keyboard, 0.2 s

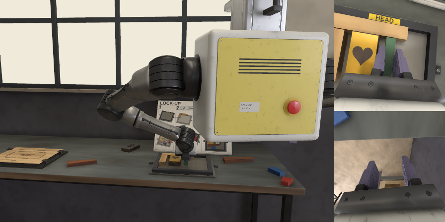R 587 314 1189, -10 99 0, -4 0 100, 49. L 96 395 1167, 8 68 73, 99 -1 -11, 19. Base. Camera 1288, 0 15 99, 100 -1 0

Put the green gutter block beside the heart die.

L> f4 w3 x19
